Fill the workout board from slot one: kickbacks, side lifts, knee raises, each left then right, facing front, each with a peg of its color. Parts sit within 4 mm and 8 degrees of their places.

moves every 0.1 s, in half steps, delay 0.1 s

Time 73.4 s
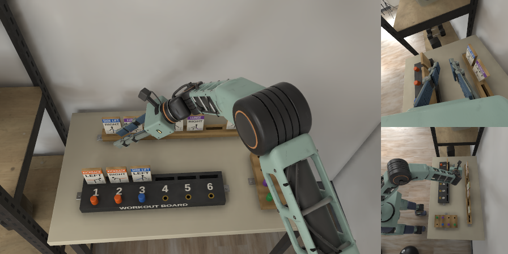C554 R452700392424564498498501600032e530601328

R452498586501492504500
R454502585501492504500
R459510570501496504500
R469516554501498504500
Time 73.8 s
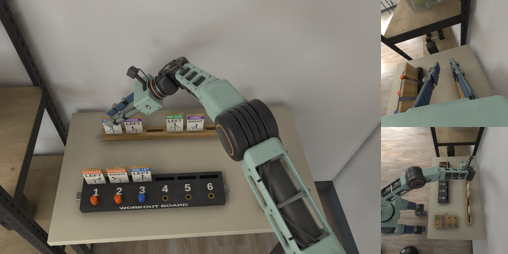C554 R442701409423564493492501600032e527624338

R481512531
hold
hold
hold
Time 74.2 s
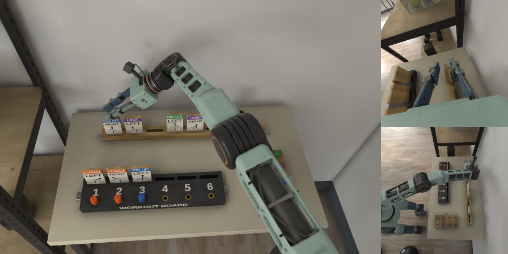C554 R440702413422563493491501600032e527633340

R500524500
R500544500501500502490
R500550500
R500538500
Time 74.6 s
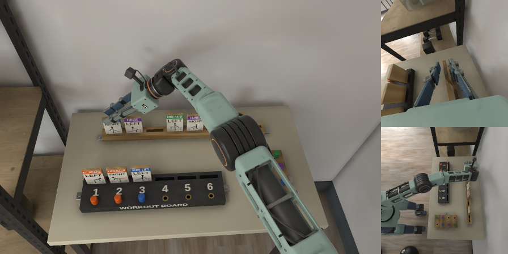C554 R440710413422562493491500600021e527637341

R500522500
hold
hold
R499500498500500500478
R499500498
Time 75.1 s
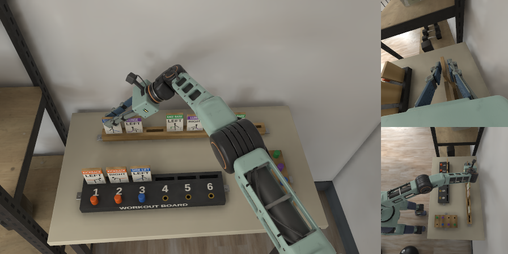C554 R440713413422562493491500600022e527639341

hold
hold
hold
hold
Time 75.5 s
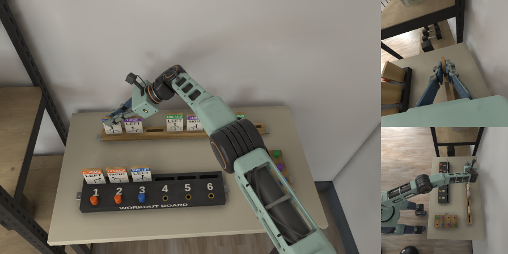C554 R440713413422562493491500600009e527639341

hold
hold
R500480500
R500458500
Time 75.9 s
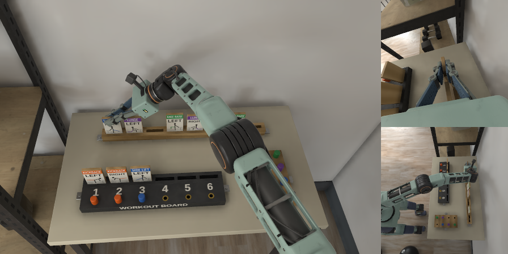C554 R440711413422562493491500600009e527638341

R502436496
R504430486
R519446463
R538472440
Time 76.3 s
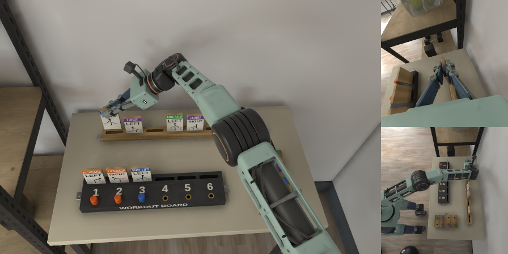C554 R442698409422562494492500600009e527623338

R559490433
R576500438
R583506447
R586504450
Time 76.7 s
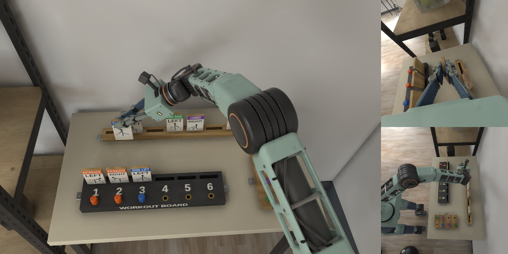C554 R457697396421561494492499600009e534603331

R584504448
R583504450
R583506450
R581506444499500498500
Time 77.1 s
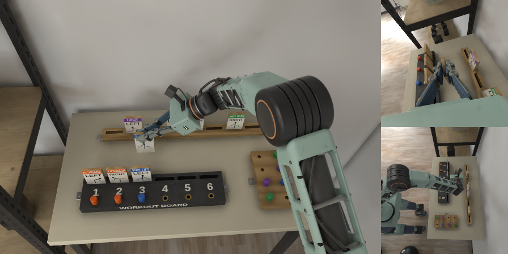C554 R475697385421561494492500600009e542592327

R566508435
R548514429499498498500
R528532443
R512544467
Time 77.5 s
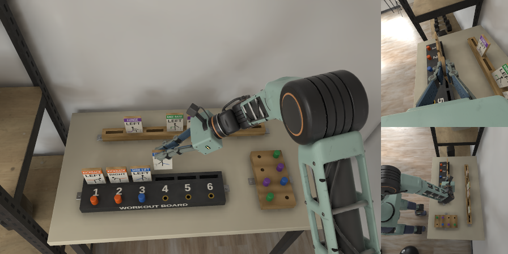C554 R486701371421562494492499600009e547586323

R503534487
R500512497499500498500
R500500500
hold
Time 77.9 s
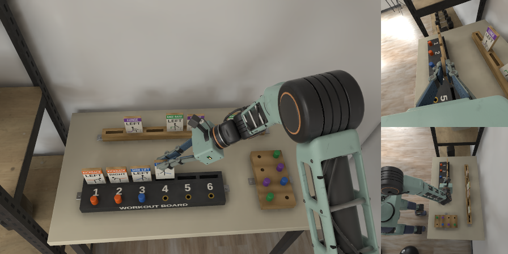C554 R486705369422562494492500600009e547588325

hold
R500504500
R499510498501500502500
R497520500
R500526500
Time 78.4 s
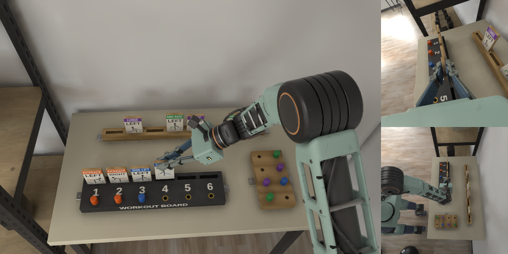C554 R486706369422562494492500600009e547589326

R500526500
R500524500
R500514500
R500504500
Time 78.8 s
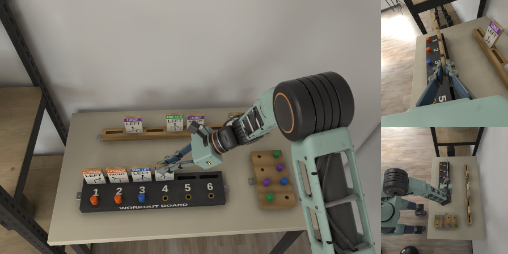C554 R486712369421562494492500600009e546593329

hold
hold
R500500500500500500523
hold
